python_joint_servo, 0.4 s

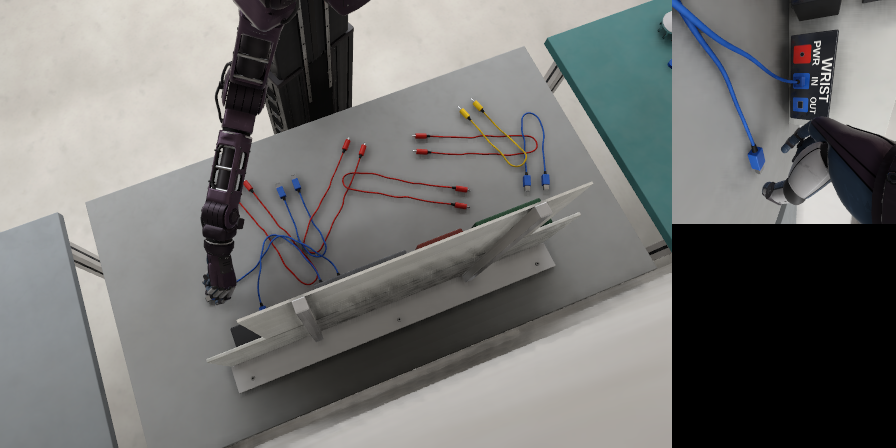R joints -12 14 49 67 32 -15 -74, 241 -582 891, -8 -70 -71, 99 -12 0, 28, tips 13 11 104, 13 67 105, 6 36 62, -9 33 56, -18 33 50. Torso joints 923. Base. Camera 599 -489 2058, -24 19 -95, 66 75 -2
arm.servo_j([-0.204, 0.240, 0.851, 1.167, 0.560, -0.263, -1.293])
arm.gripper.move(0.028)
arm.move_thumb(0.013, 0.011, 0.104)
arm.move_index(0.013, 0.067, 0.105)
arm.move_middle(0.006, 0.036, 0.062)
arm.move_ring(-0.009, 0.033, 0.056)
arm.move_little(-0.018, 0.033, 0.050)
torso.move(0.923)
base.move(0.000, 0.000, 0.000)

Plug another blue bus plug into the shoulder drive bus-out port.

arm.servo_j([-0.188, 0.237, 0.858, 1.145, 0.543, -0.255, -1.296])
arm.gripper.move(0.024)
arm.move_thumb(0.013, 0.016, 0.104)
arm.move_index(0.013, 0.062, 0.105)
arm.move_middle(0.006, 0.036, 0.061)
arm.move_little(-0.017, 0.033, 0.050)
